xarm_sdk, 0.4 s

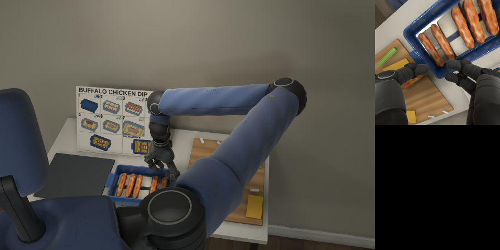R 648 -332 99, 0 1 -100, 88 48 0, 33, tips 0 -29 159, 15 27 160, -15 27 161. Camera -334 -163 1332, 69 -19 -70, -28 -96 -2
arm.set_servo_cartesian([647.8, -332.4, 99.3, 179.8, -0.4, 118.8])
arm.set_gripper_position(185)
arm.move_thumb(0.0, -28.8, 158.9)
arm.move_index(15.2, 26.8, 159.8)
arm.move_middle(-15.2, 27.0, 160.7)

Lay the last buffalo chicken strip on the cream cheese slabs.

arm.set_servo_cartesian([635.3, -379.8, 95.7, 182.8, 0.1, 102.2])
arm.set_gripper_position(186)
arm.move_index(15.2, 26.9, 159.7)
arm.move_middle(-15.2, 27.1, 160.6)
